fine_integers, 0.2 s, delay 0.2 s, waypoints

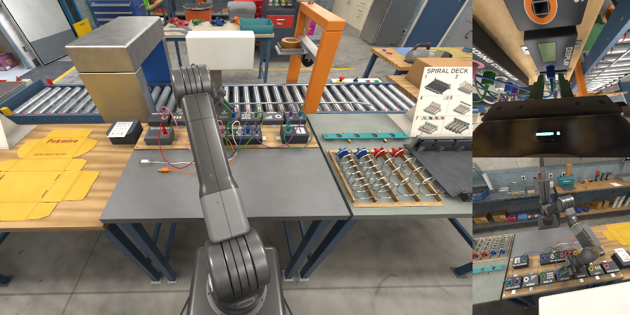R 760 29 926, 2 -65 -76, 100 2 1, 28. Base. Head 0 45. Camera -85 1 1452, 71 0 -71, 0 -100 0
75973,2942,92646,17908,18162,-6532,2782,0,0,0,15,7837

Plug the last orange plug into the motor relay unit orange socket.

74251,6259,98958,18865,19145,-5332,2782,-9,7,7,-27,7837
